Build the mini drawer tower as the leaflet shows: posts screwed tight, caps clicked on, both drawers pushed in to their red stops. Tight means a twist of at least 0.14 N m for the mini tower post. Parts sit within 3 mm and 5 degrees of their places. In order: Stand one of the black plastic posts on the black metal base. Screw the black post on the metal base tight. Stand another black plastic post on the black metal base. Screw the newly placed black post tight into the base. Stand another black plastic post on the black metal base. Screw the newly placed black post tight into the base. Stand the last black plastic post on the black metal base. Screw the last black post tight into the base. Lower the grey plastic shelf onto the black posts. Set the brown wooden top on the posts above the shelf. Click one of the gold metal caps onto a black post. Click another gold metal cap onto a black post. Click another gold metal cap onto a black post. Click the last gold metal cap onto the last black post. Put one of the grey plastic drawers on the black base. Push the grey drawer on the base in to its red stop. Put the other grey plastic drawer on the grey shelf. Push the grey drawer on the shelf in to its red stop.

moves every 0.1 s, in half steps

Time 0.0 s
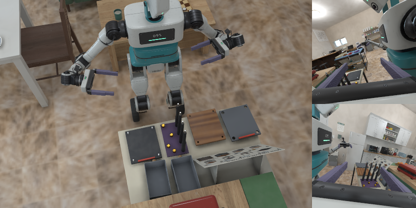C558 R435866506599508491492492401128e374904574 L547869553407507464466519592128e588914629

hold
B500500503
B500500511
B500500523
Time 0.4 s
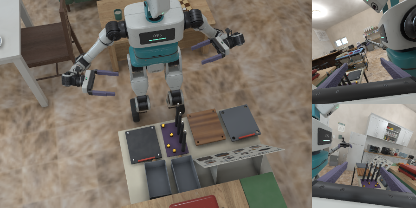C558 R437866505599508493494492400128e374904572 L548869555408507462464519591128e588914631

B500500534
R501500499 L501500501 B500500544
B500500553
R503500500 B500500561
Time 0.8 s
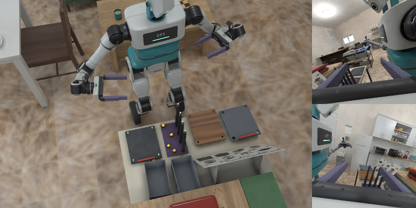C558 R453866499599508508509492401128e380904558 L556869564414507449451519585128e584914644

B500500567
B500500572
B500500575
B500500577
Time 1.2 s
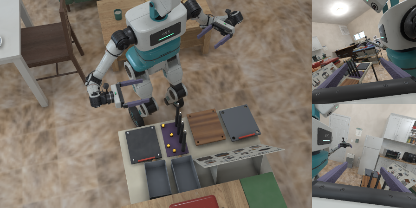C558 R476866495596508527528492404128e395904536 L564869579426507433435519574128e575914664

R500500500500500500500 B500500577
B500500575
B500500572
L500500500500500500500 B500500567
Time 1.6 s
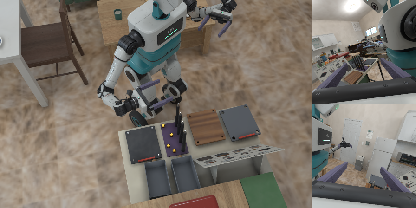C558 R506866496586508551552492415128e414904517 L570869600445507417419519555128e560914683

B500500560
B500500552
R499500499 B500500543
B500500533
